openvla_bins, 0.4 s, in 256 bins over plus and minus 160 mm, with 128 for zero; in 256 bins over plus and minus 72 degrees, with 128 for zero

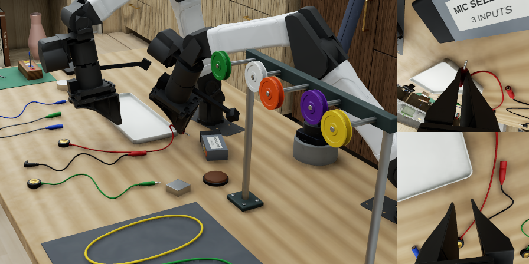R -188 -31 1498, 14 93 33, 38 26 -89, 26. L -39 -7 1499, -31 59 75, -48 59 -66, 8. Camera 645, 1 -91 -41

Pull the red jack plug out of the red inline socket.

128 128 128 128 128 128 87 132 130 124 125 87 87 0
